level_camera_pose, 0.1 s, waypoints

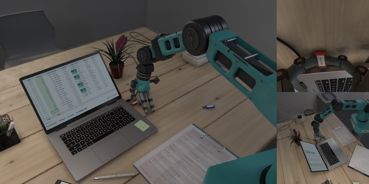R 0 670 758, -20 96 -18, 59 -2 -80, 11, tips 0 -16 109, 19 87 107, 0 10 109, -19 88 107. Camera 676, 1 63 78, 100 -1 0
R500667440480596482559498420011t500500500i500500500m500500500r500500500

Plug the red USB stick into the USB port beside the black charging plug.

R499667439479596483559498419000t500517487m500474478r500499500
